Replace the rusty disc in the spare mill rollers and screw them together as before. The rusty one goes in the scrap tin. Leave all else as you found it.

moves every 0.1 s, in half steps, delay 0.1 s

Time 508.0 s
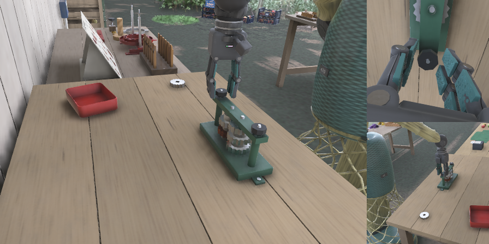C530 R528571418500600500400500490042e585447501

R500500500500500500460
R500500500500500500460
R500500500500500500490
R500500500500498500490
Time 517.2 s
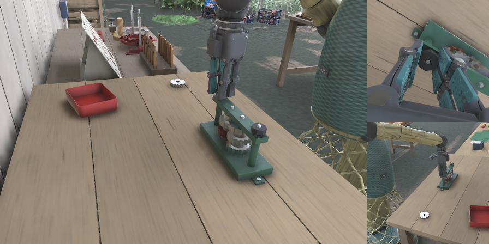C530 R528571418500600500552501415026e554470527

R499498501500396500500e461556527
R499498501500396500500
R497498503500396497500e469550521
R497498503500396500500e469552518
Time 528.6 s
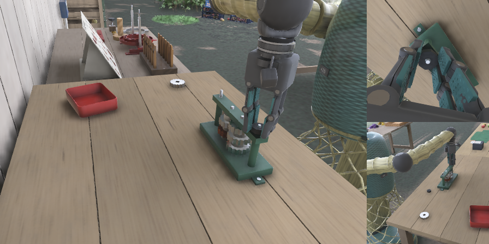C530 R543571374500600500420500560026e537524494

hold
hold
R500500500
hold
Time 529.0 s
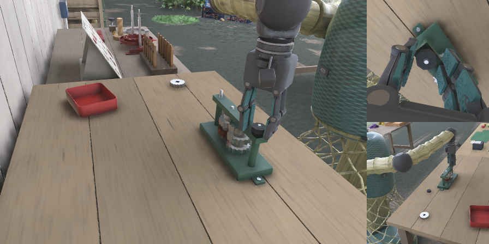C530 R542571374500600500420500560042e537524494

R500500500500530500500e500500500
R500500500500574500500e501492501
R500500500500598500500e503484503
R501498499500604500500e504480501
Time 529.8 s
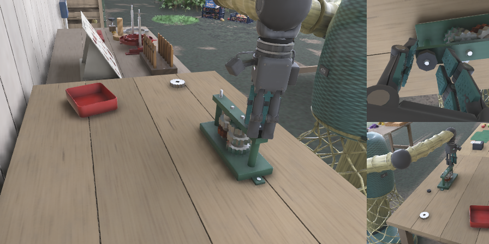C530 R542571374500600500521500598042e538519495

R500498500500606500500e507474501
R500498500500604500500
R500500500500604500500e507478498
R500500500500604500500
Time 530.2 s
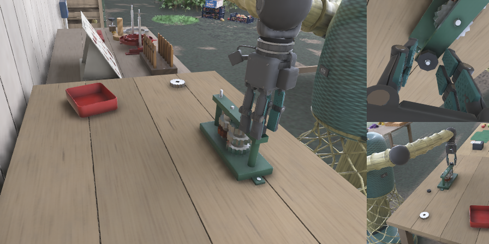C530 R542571374500600500584500554042e539513495

R503500500501604499500e511470500
R500498500500604500500e511470500
R500498500500604500500
R500500500500604500500e514466497
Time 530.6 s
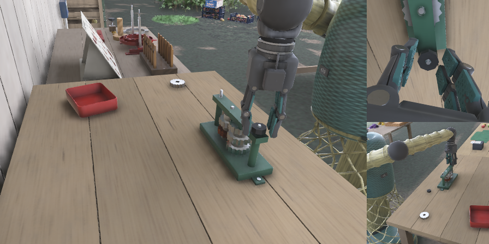C530 R542571374500600500598500479042e542507494

R501498501500606500500
R500500500500606500500e516466498
R500498500500604500500
R501500499499604499500e520464494
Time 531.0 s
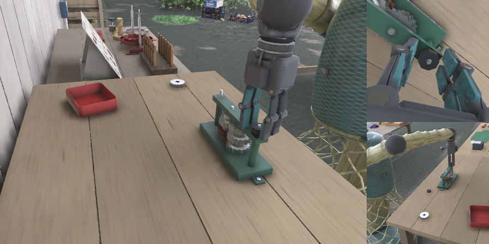C530 R542571374500600500554500416042e545498494

R501498499500604500500e521464495
R501500501501604499500
R500500500501604499500e528460491
R501500499500604500500e528462491
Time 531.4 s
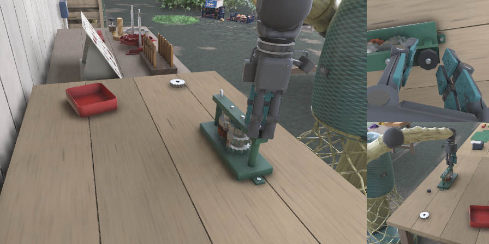C530 R542571374500600500478500402042e550490492

R500498500500574500500
R499498501500530500500
R501500501500506500500
hold
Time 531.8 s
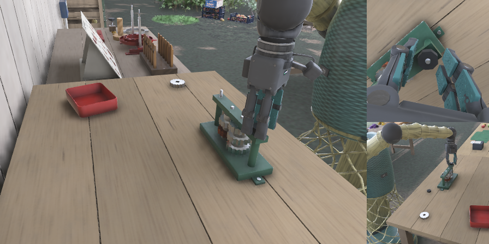C530 R542571374500600500440500420042e555484490

hold
R500500500500498500460
R499500501500500500460
R500500500500500500460
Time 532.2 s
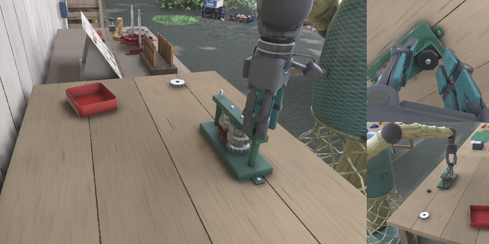C530 R542571374500600500440500420035e555484490

hold
R500498500500498500500
R500498500500468500500e487516505
R500498500500428500500
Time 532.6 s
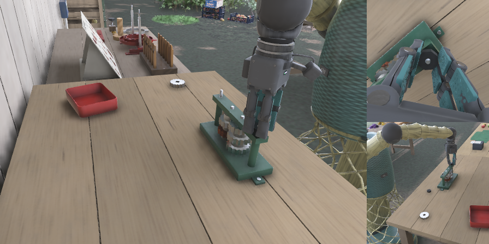C530 R542571374500600500442500418027e555484490

R500498500500402500500e471540514
R501498501499396499500
R501498501499396499500e471546511
R501498501499396499500
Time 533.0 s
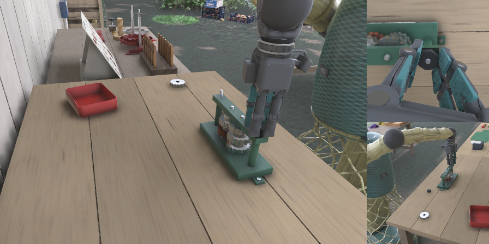C530 R542571374500600500510500401027e549491492

R501498501499396499500e476544508
R501498501500396500500e476544508
R500498503499394499500
R500500503499394499500e483536506
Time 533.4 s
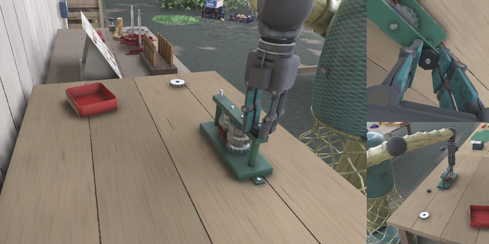C530 R542571374500600500577500437027e544500494

R500500503500396500500e483540506
R499500501500396500500
R499500501500396500500e487532502
R499500501500396500500e487536502
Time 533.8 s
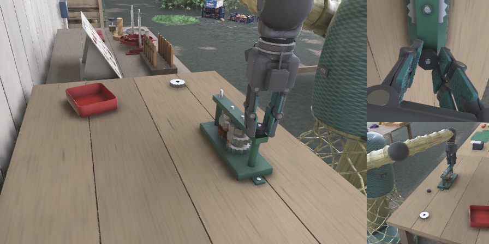C530 R543571374500600500599500510027e541507494

R497500503500394500500e489532503
R497500503500394500500e492526503
R497500503500396500500e492528503
R497500503500396500500
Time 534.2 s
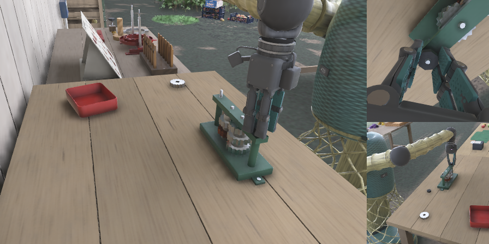C530 R543571374500600500563500578027e539514495

R497500503500396500500e493524502
R497500503500396500500e493528499
R497500503500396500500e494524500
R496500502499396501500e496518499
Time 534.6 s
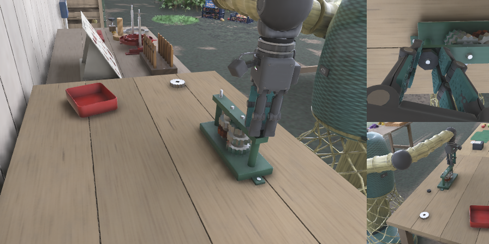C530 R543571374500600500500500600027e537520494

R496500502499394501500e494522500
R496500502499396501500
R496500502499426499500e497512500
hold
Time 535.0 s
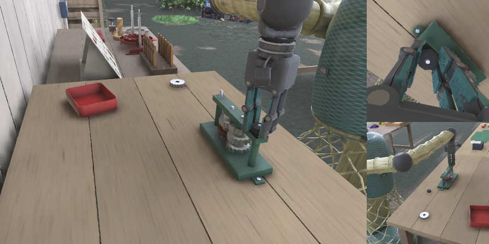C530 R543571374500600500424500565027e537524494

R497500500500494500500
hold
R497500500499500501515
hold
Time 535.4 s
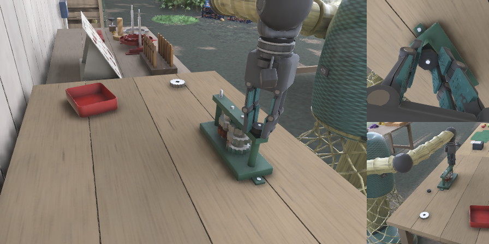C530 R543571374500600500420500560027e537525494

R496500502500502500500
hold
R503500500500502500500
R503500500500532500500e500496500
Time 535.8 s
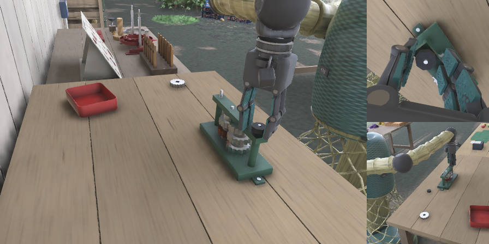C530 R542571374500600500420500560042e537525494

R500500500500574500500e501490501
R500500500500598500500e503484503
R501500499500604500500e504480501
R501498499500604500500e504480501
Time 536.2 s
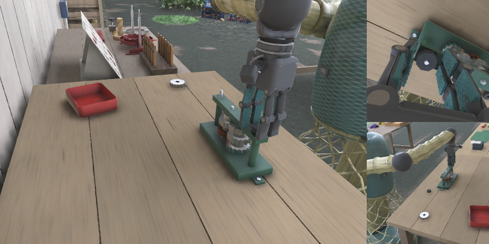C530 R542571374500600500464500593042e537523494

R501498501500604500500
R501500501500604500500e506476503
R500498500500604500500e506480500
R501500499501604499500
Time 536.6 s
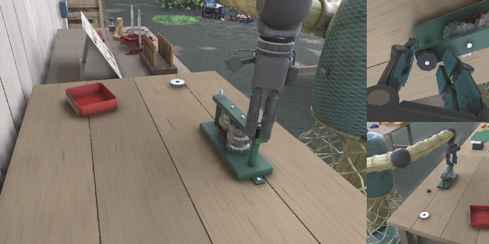C530 R542571374500600500540500592042e538517495

R500500500500606500500e507474501
R500498500500606500500
R499500501500604500500e507474501
R500498500500604500500
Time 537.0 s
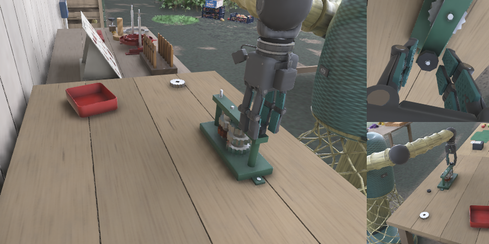C530 R542571374500600500593500536042e540512495

R501500499500604500500e510472498
R503498500500604500500
R500500500500604500500e513470498
R500500500500604500500
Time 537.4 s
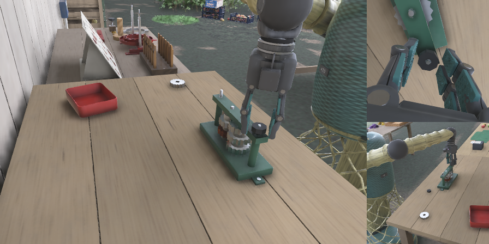C530 R542571374500600500592500460042e542505494

R500500500499604499500e516468498
R500498500500606500500e517466497
R501500501501606499500
R501498501501604499500e522460494
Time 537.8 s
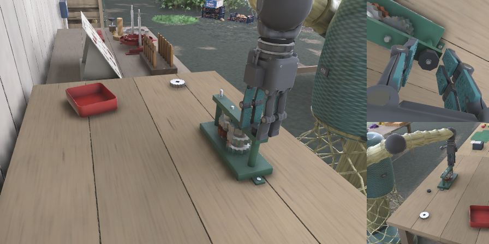C530 R542571374500600500545500411042e546498494

R501498499500604500500e522464494
R500500500500604500500
R500500500500604500500e528458491
R501498499500604500500
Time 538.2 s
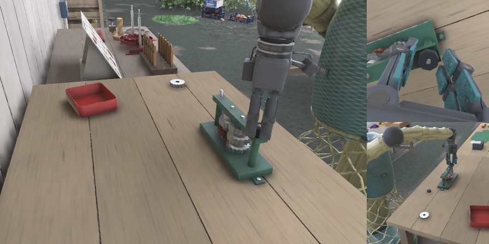C530 R542571374500600500460500408042e551488492

R500498500500604500500e532458486
R501498501500604500500e534460488
R501500501500604500500
R500500500500574500500e529472486
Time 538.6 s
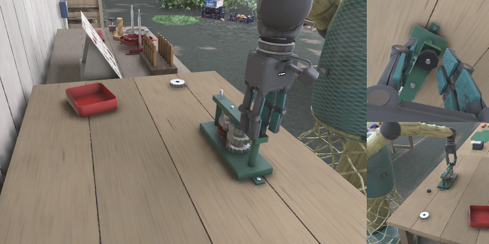C530 R542571374500600500407500463042e558480489

R500498500500530500500
R499500501500506500500
hold
R501500499500500500460
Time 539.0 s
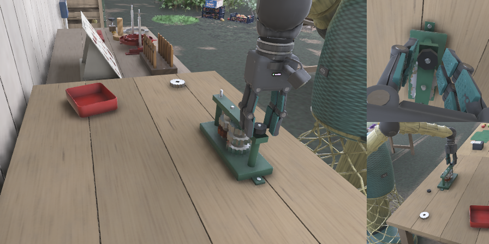C530 R542571374500600500401500486042e562476487

R501500499500498500460
R500500500500498500460
R501500501500500500500
R500500500500500500500
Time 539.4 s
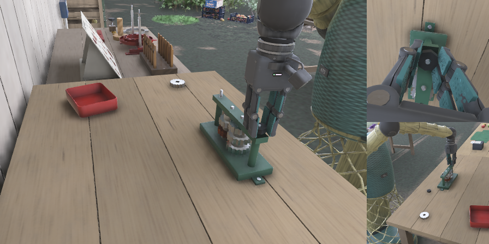C530 R542571374500600500401500486027e562476487

R500500500500468500500
R500500500500426500500e469530515
R500500500500402500500e460542520
R500500500500396500500e460546520
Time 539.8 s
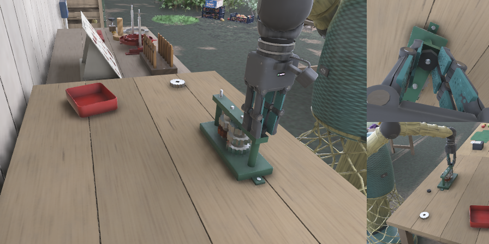C530 R542571374500600500412500452026e559479488

R500500500499396499500
R500500500499396499500e466544515
R500500500499396499500e466548515
R500500500499396499500e469546515
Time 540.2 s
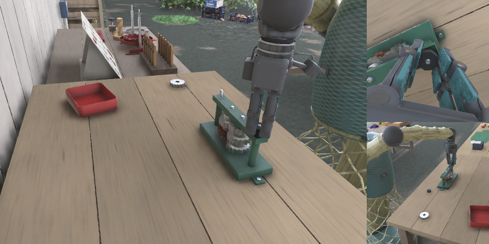C530 R542571374500600500471500404026e552488491

R500500500499394499500e473544511
R499500501499394499500e475542509
R499500501499396499500e476542508
R499500501499396499500e479540508
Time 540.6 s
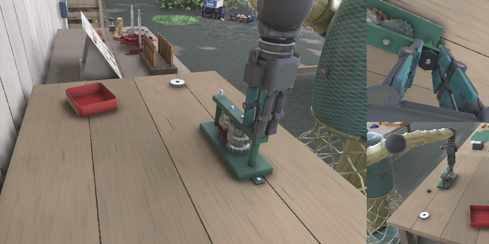C530 R543571374500600500548500412026e546497493

R499500501499396499500e480540506
R499500501499396499500e482540505
R499500501499396499500e485536505
R499500501499394499500e485538505
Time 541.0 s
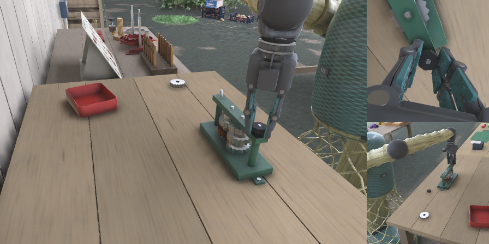C530 R543571374500600500596500471026e542505494

R499500501499394499500
R499500501499396499500e489530503
R499500501500396500500e489534503
R499500501500396500500e490532502
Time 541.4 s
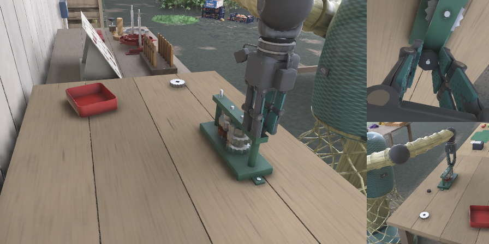C530 R543571374500600500588500547026e540511495

R499500501500396500500e492528503
R499500501500396500500e493526502
R499500501500394500500e493524502
R499500501500394500500e494522500
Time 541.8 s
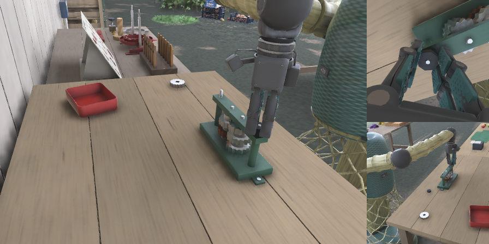C530 R543571374500600500529500596026e538518495

R497500503500396500500e494522500
R497500503500396500500e496520499
R499500501500396500500e496522499
R499500501500396500500
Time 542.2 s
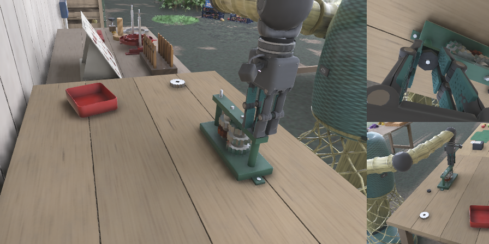C530 R543571374500600500453500588026e537523494

R499500501500426500500e499510499
R499500501500468500500
hold
hold
